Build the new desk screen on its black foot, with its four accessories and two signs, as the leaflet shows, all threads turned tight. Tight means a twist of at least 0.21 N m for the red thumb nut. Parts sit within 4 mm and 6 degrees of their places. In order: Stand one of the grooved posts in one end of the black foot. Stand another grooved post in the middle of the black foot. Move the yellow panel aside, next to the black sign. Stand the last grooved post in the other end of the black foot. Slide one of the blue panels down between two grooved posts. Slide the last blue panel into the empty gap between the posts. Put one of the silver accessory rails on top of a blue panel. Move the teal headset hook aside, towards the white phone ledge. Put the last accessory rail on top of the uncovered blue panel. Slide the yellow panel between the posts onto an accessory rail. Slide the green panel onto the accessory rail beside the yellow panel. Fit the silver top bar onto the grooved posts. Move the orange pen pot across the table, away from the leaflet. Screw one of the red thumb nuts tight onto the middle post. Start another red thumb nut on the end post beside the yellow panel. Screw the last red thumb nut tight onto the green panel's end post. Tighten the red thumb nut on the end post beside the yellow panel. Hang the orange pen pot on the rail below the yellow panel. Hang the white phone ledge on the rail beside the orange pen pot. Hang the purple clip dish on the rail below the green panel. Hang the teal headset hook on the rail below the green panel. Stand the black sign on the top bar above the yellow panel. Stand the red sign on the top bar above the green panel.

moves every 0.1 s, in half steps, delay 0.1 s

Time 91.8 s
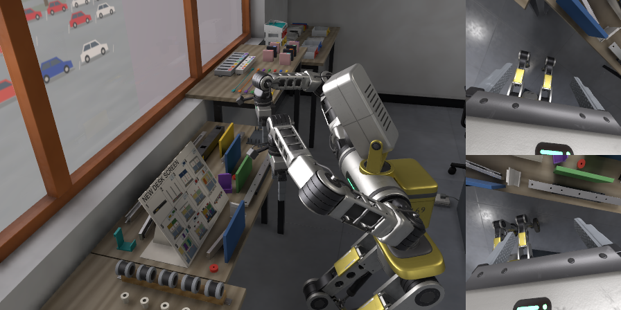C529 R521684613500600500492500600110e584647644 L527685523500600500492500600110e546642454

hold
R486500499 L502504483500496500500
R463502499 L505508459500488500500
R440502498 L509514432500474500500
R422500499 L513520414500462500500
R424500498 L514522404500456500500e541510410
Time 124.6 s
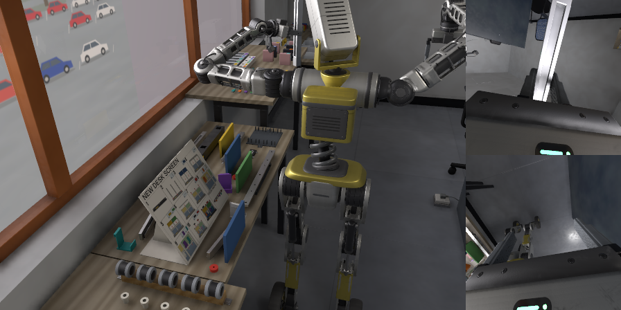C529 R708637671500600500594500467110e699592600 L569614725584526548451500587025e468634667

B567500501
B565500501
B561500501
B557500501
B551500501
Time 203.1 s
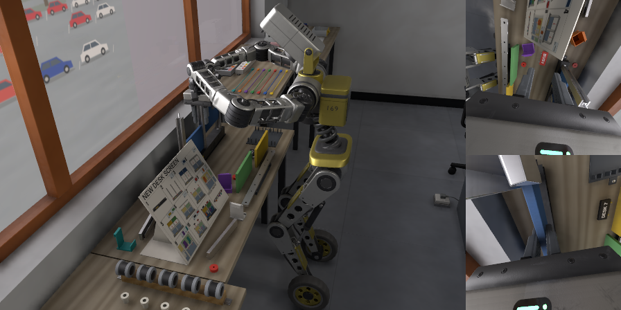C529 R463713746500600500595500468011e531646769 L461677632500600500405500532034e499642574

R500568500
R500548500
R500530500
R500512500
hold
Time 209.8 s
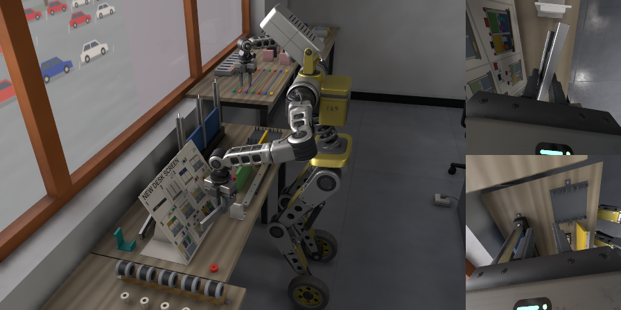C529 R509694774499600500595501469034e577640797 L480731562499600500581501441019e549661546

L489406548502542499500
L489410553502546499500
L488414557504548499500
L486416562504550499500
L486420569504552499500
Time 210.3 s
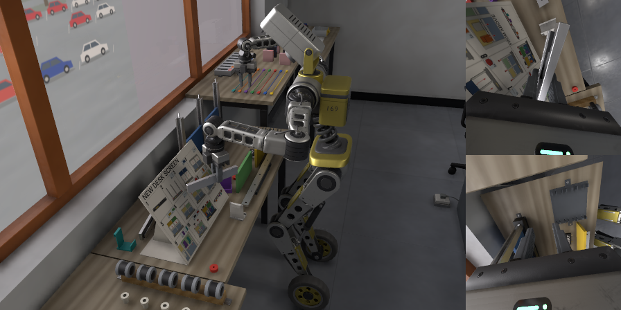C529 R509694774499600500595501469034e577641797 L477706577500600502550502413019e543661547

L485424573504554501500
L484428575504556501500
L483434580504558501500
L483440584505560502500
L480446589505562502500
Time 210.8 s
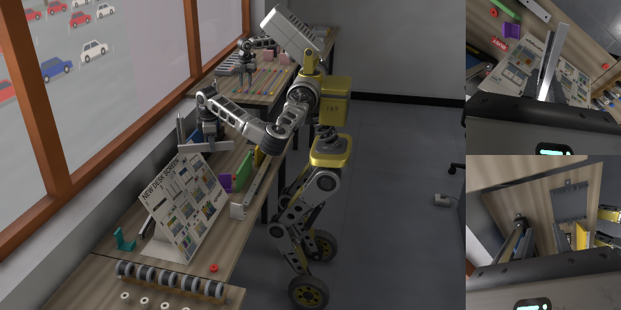C529 R509694774499600500595501469034e577641797 L473686597502600505498505400019e526657552

L480452594505562502500e428470544
L480458596505562502500
L479464596506562504500
L477472599506562504500
L475478600504562505500
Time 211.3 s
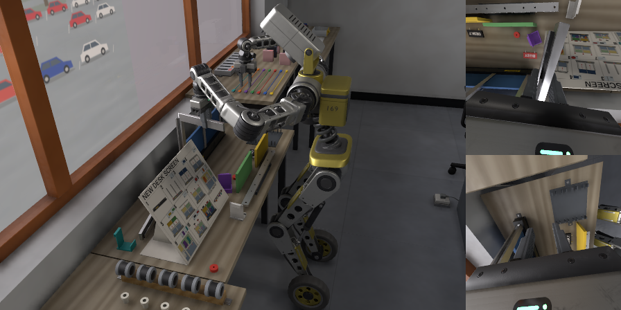C529 R509694774499600500595501469034e577641797 L467674623504600508442509419019e506650565

L474484602502562506500e445470572
L474490602502562506500e452464576
L474494600500562506500e456472581
L471500599500562506500e462474585
L467506598498562507500e468474590
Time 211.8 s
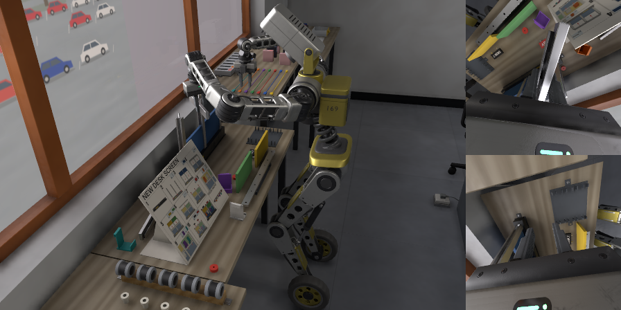C529 R509694774499600500595501469034e577641797 L460671651504600507406506466019e491642586

L465508593498566507500e471484593
L463512589496566508500e476492595
L459516582496562506500
L454516575495554504500
L455516554497532503500
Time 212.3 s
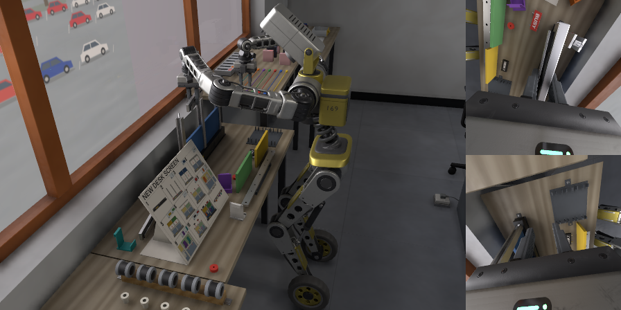C529 R509694774499600500595501469034e577641797 L450674676502600501403501525019e484638612

L460512531497508503500
L475508513
L491502503
hold
hold
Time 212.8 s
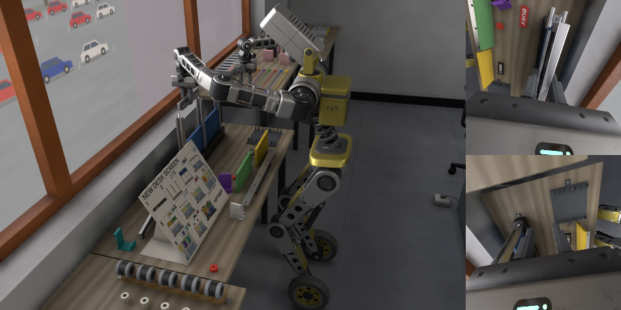C529 R509694774499600500595501469034e577641797 L443677683500600499406500533019e483639626

hold
hold
L502508499502498499500
L503518497
L501530497501500497500
L499536498
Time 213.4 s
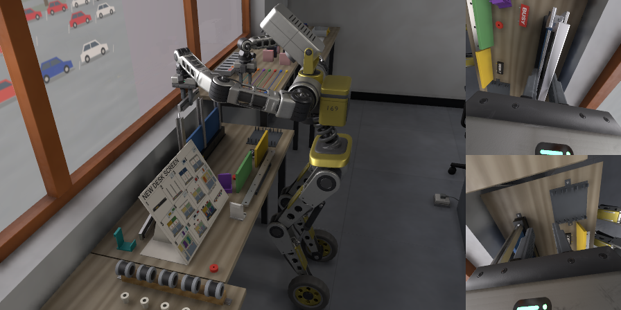C529 R509694774499600500595501469034e577641797 L443678682500600500405500532019e483640624

L500534500
L500526500
L500516500
L500506500
hold
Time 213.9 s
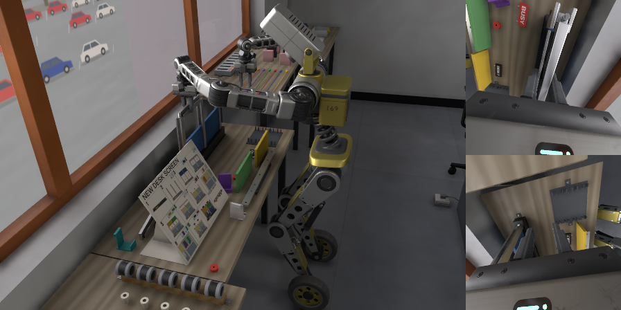C529 R509694774499600500595501469034e577641797 L443686682501600500405501532019e482644623

hold
hold
hold
L500498500
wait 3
L503522501
L503546501
L499564498
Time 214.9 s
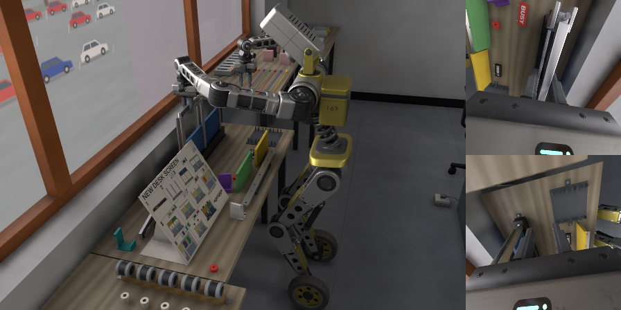C529 R509694774499600500595501469034e577641797 L443688682501600500405501532019e482645623

L497572499
L500576500
L500574500
L500568500
L500558500
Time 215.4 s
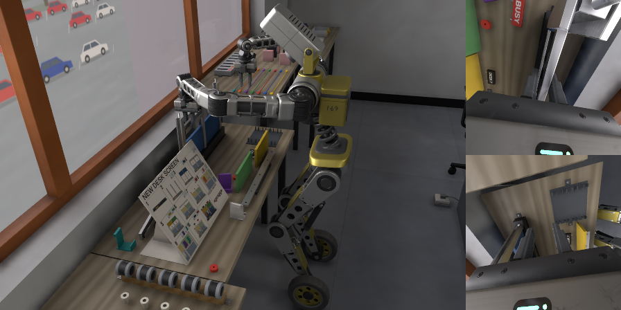C529 R509694774499600500595501469034e577641797 L443707682501600500405501532019e481654621

L500540500
L500526500
hold
hold
hold
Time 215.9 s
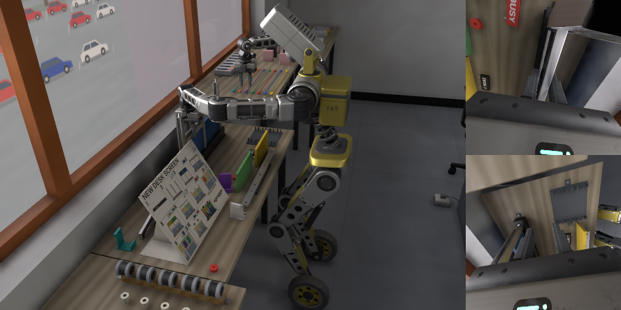C529 R509694774499600500595501469034e577641797 L443717682501600500405501532019e480659621

R505496520500512500500 L500504500500500500523
R512490540500526500500 L500500500
R517486560500538500500 L500480500
R521482571499548498500 L500456500
R522482575499554498500 L500436500
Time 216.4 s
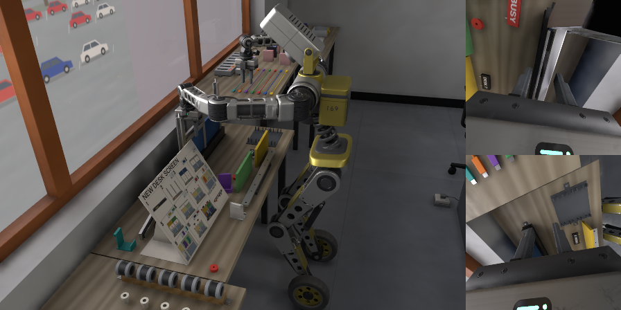C529 R511692784499600500586500448034e581642798 L443714682501600500405501532042e480658621

R521482573502552499500 L500424500
R519486559502540499500e522500501 L500418500500506500500
R513490542502526499500 L500420500500510500500
R505494521500512500500 L500436500500502500500
L500454500500492500500
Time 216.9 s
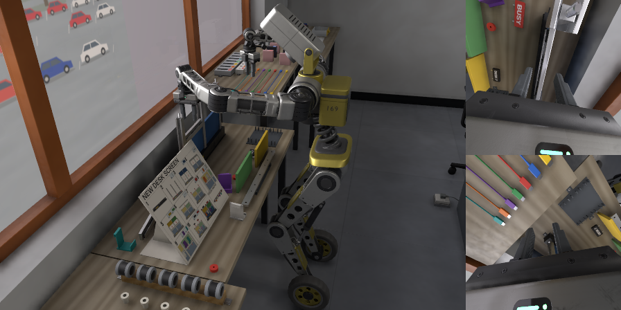C529 R516688799500600500561500421034e587643799 L443694682501600501407501536042e481649621

R500500500 L500476500
hold
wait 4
L500502500
hold
L498502501500498500500
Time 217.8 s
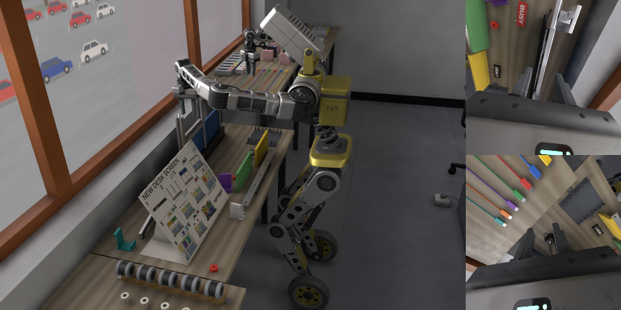C529 R516688800500600500561500421034e588643799 L443690682501600501405501533042e482646622

hold
L500500500
R500496500 L500494500e502488499
R500484500e500482500 L500484500e502478499
R500468500e500468500 L500468500e500468500
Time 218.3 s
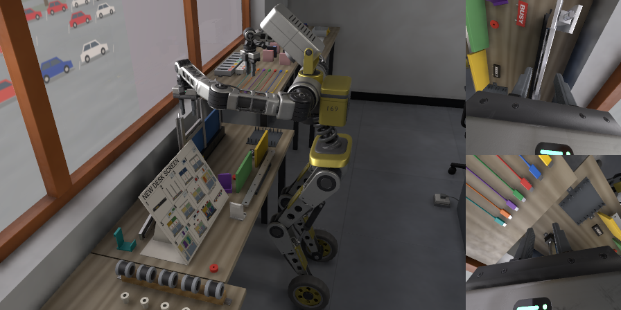C529 R516687800500600500561500421034e588643799 L443689682501600501405501532042e482645622

R500456500e500458500 L502456499e500458500
R500448500e498454501 L500448500e501452502
R500450500e500454500 L500450500e501454502
R500454500e500456500 L500454500e501456502
R500460500e500460500 L500460500e500460500
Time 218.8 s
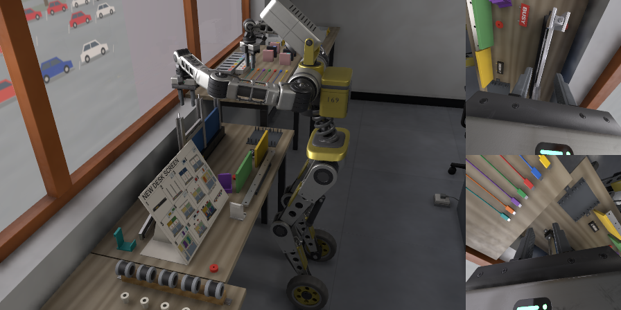C529 R516675800500600500561500421034e587632799 L443677682501600501405501532042e482634623

R500462500e500462500 L500462500e500462500
R500468500e500464500 L500468500e500464500
R500478500e503468501 L500478500e499470498
hold
hold
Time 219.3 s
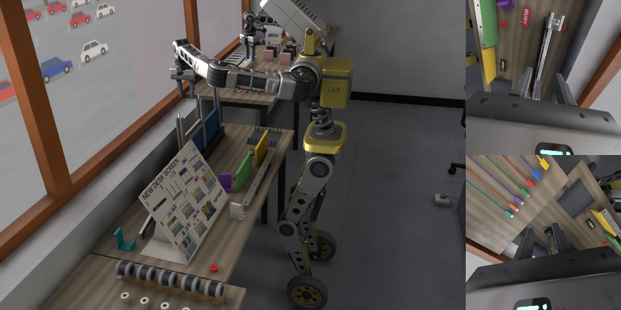C529 R516666799500600500561500421034e588622799 L443668682501600501405501532042e482624622

hold
hold
hold
B499500501
B497500506
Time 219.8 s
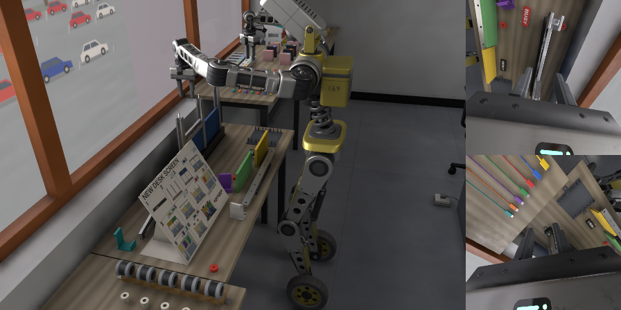C529 R516666799500600500561500421034e588621799 L443668682501600501405501532042e482624622

B494500513
B491500522
L501500497 B487500530
B484499537
R499498498 B481499544
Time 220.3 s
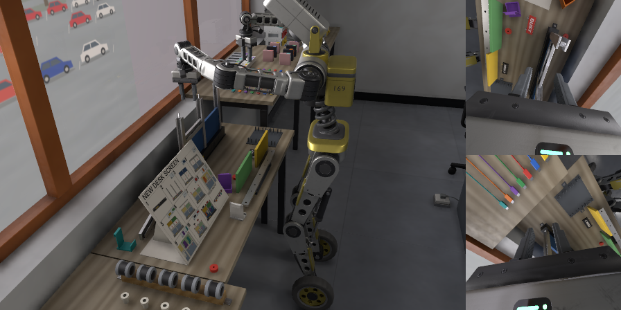C529 R511666792500600500567500426034e583621798 L447668670501600501403501524042e489624615

L500498498 B478499551
B476499557
R500500498 B474499562
B471498567
L502500500 B469498572
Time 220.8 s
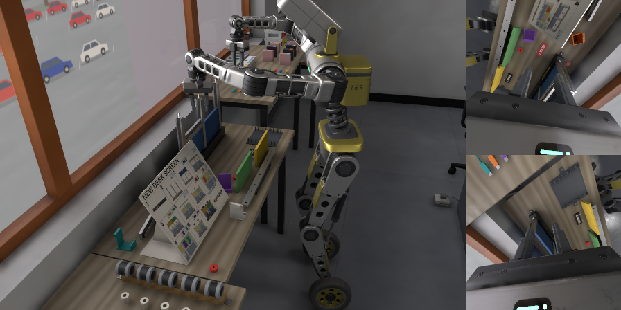C529 R499666771500600500581500442034e569621792 L462668637501600501400501503042e514624594

B468498575
B467498578
B465497580
B465497582
B465497582
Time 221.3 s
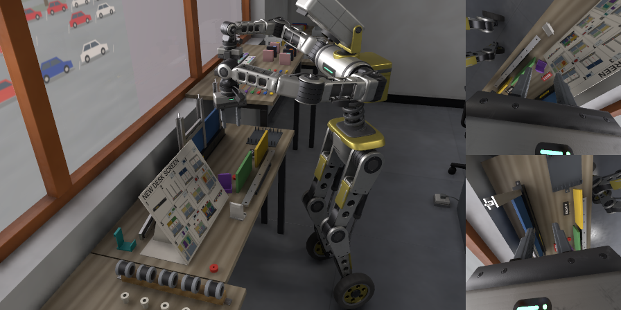C529 R491666738500600500595500468034e552621779 L496668600500600501403501474042e556624573

B465497582
R498500499 B465497581
B466498579
B468498576
B469498573
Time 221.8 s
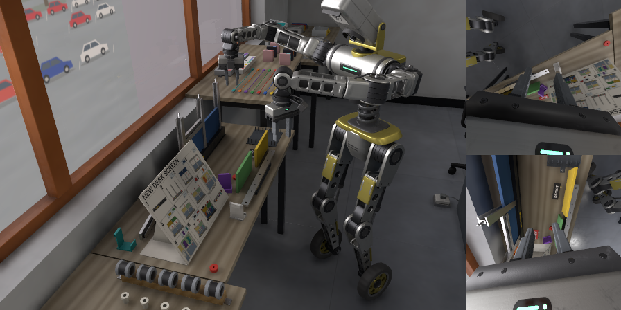C529 R493666703500600500600500498034e539621761 L540668573500600501416501446042e606624566

B471498569
R500500503 B473498565
B475498559
B477499553
B480500546
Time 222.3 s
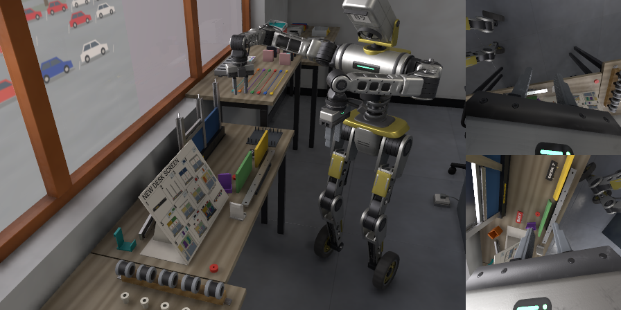C529 R502666677500600500597500523034e532621743 L580668562500600501432501427042e647624572

L497500500 B483500540
R498500501 B486499532
B490499525
L498500501 B493500517
R500500500 B496500509
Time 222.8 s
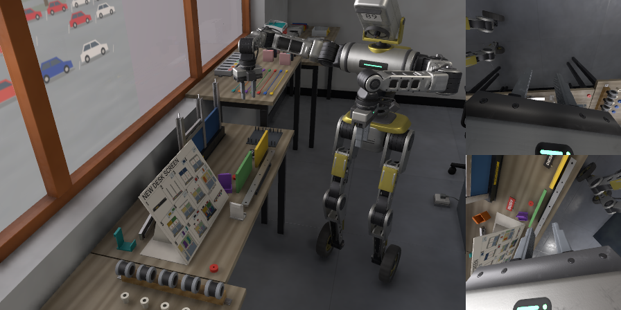C529 R510666665500600500594500535034e531621733 L601668560499600501442500418042e669624580

hold
L498500501
R498502501
hold
hold
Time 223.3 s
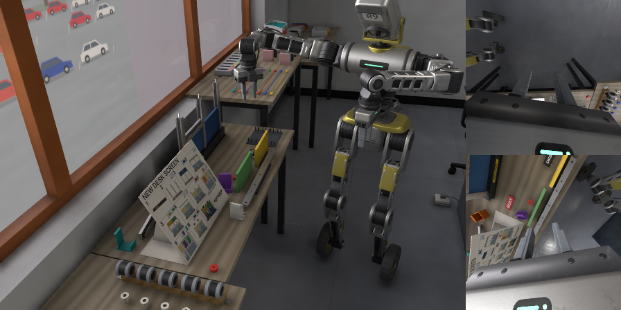C529 R510666664500600500593500536034e531621732 L602668560500600501443501418042e671624581

hold
hold
B502500500
B507500500
B513500500
B521500500
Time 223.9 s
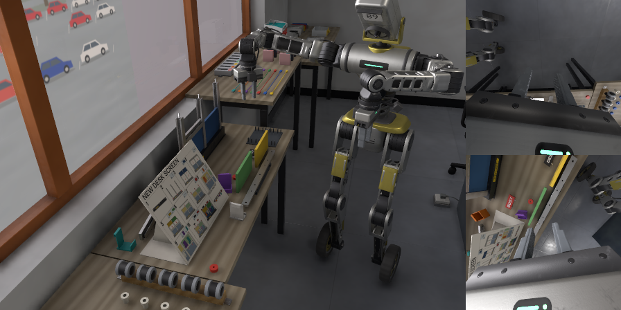C529 R509666663500600500593500536034e530621731 L602668559500600501443500418042e670624580

B528500500
B535500501
B541500501
B547500500
B552500500
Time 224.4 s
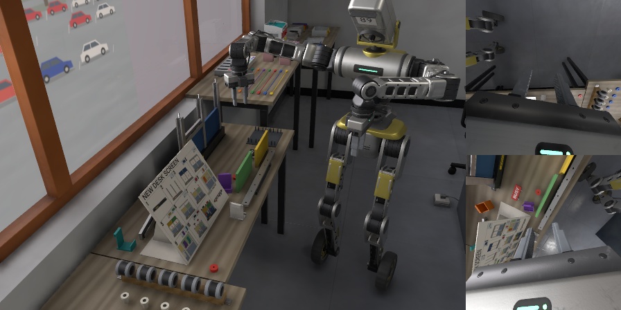C529 R499666647500600500593500536034e521621718 L591668544500600501443500418042e661624566

B557500501
B561500501
B564500500
B567500500
B569500501
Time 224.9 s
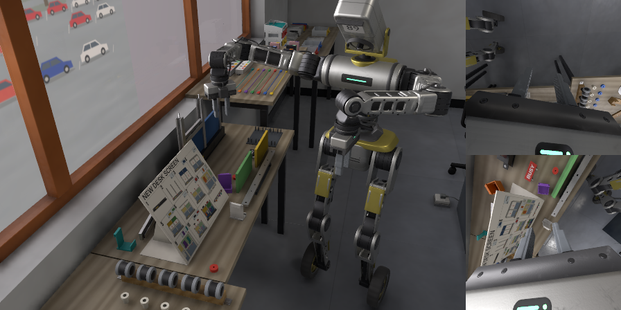C529 R480666620500600500593500536034e503621691 L573668516500600501443501418042e643624540

B571500501
B571500501
B571500501
B570500501
B569500500
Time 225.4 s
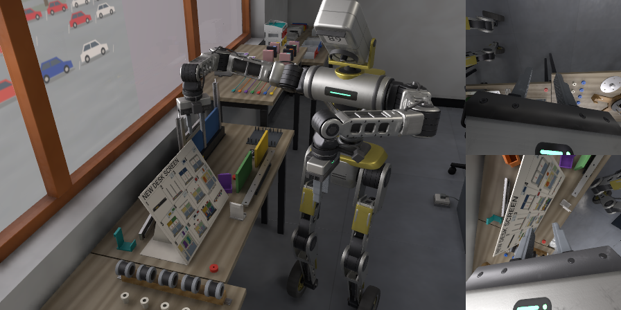C529 R458666587500600500593500537034e481621659 L551668484500600501443501417042e621624508

B566500500
B563500501
B559500501
B555500500
B550500500
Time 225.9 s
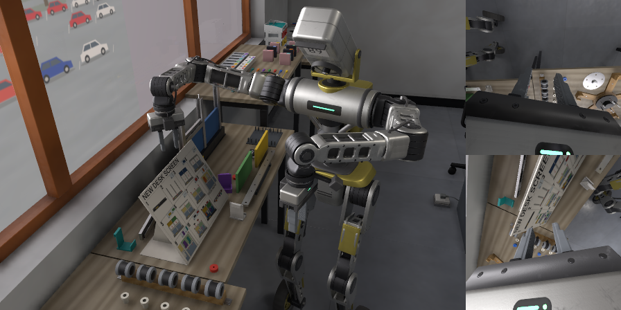C529 R438666558500600500593500537034e460621629 L532668455500600501444501417042e601624479

B545500501
B539500501
B532500500
B525500500
B518500500
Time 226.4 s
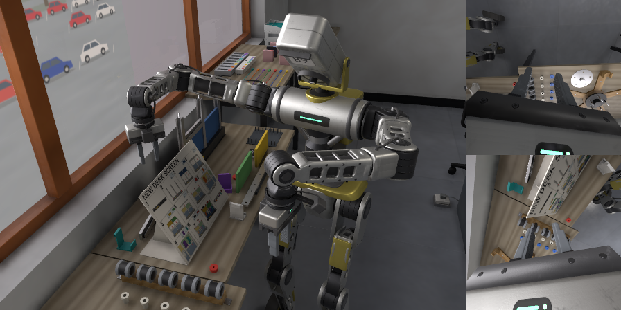C529 R426666539500600500593500537034e447621609 L519668437500600501444501417042e588624459

B512500500
hold
hold
hold
hold
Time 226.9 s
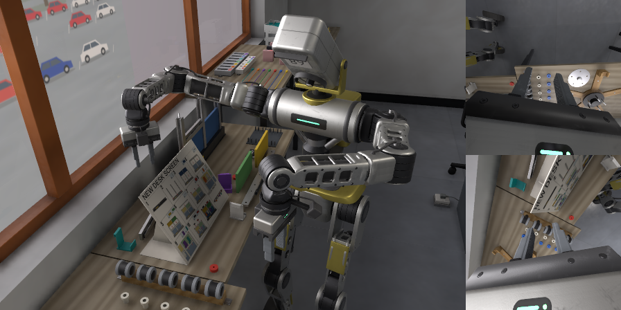C529 R424666536500600500593500537034e444621605 L517668434500600501444501417042e585624455

hold
E498500
E485500
E461500
E429500
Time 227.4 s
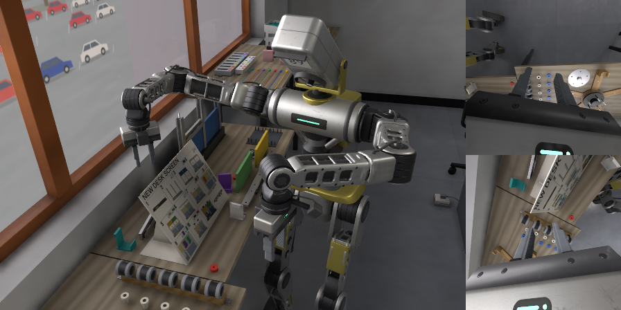C529 R424666536500600500593500537034e444621605 L517668434500600501444501417042e585624455

E398499
E373499
E355499
E347499
E349499
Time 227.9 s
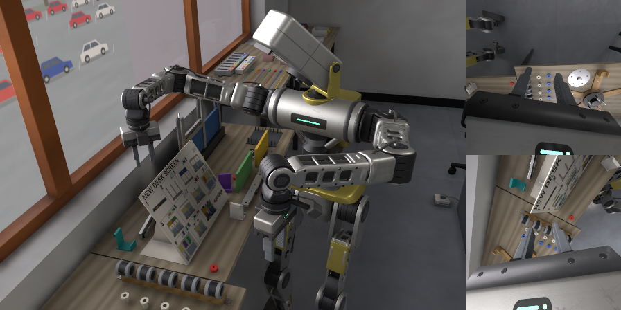C529 R424666536500600500593500537034e444621605 L517668434500600501444501417042e585624455

E361499
E382499
E410500
E444500
hold
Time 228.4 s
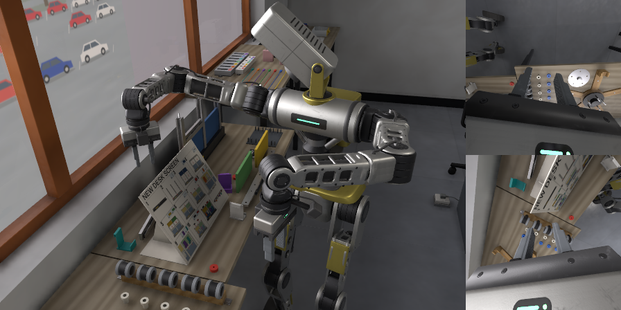C529 R424666536500600500593500537034e444621605 L517668434500600501444501417042e585624455

hold
hold
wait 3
E500499
E500487
E500465
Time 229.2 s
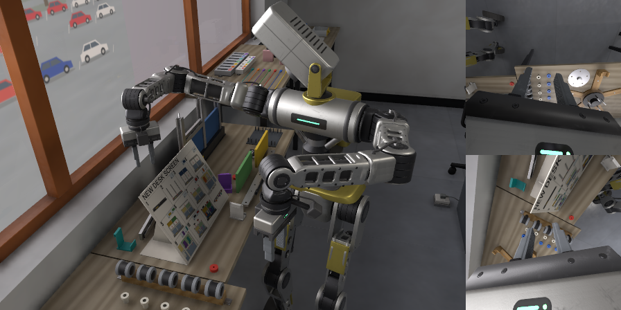C529 R424666536500600500593500537034e444621605 L517668434500600501444501417042e585624455

E500447
E500446
E500463
hold
hold
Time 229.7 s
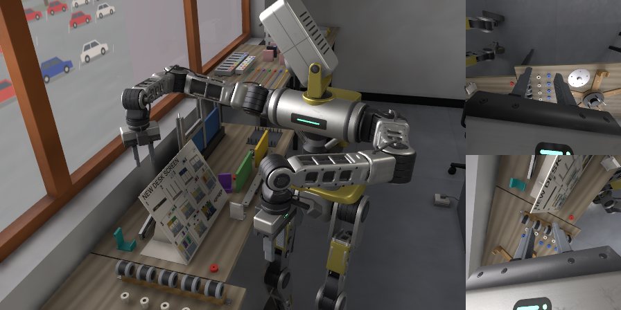C529 R424666536500600500593500537034e444621605 L517668434500600501444501417042e585624455

hold
hold
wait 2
R483518505494510501500
R461538511490522502500
R444558516484534503500
